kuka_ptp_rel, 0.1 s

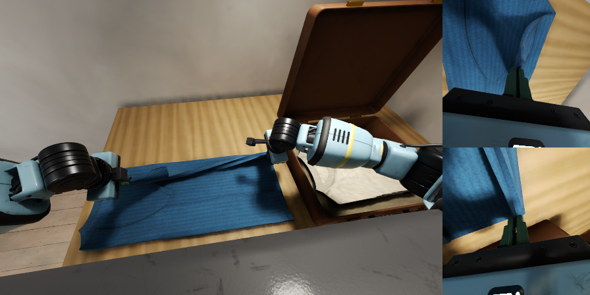R joints 79 46 -78 106 44 -82 152, 518 -251 819, 33 -13 -93, 94 1 34, 4. L joints 75 57 -68 129 51 -87 -22, 434 244 891, 34 0 -94, 94 0 34, 3. Torso joints 448. Base. Head -8 52. Camera 163 -10 1355, 61 -9 -79, -14 -99 0

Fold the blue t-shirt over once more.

R: PTP_REL {A1 -0.38, A2 0.67, A3 -0.78, A4 1.32, A5 -2.03, A6 0.83, A7 1.58}
R: GRIP(5.8)
L: PTP_REL {A1 -2.07, A2 0.85, A3 -1.10, A4 1.59, A5 -4.11, A6 1.35, A7 1.61}
L: GRIP(5.8)
